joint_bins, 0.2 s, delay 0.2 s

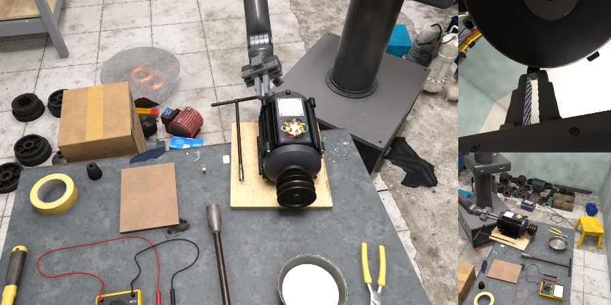R joints 84 105 35 105 65 45 -166, 507 -96 162, 82 57 0, -52 75 41, 10. Camera 1180 293 871, -50 -38 -78, -59 81 -1

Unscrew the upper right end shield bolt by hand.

126 127 127 128 130 129 137 59
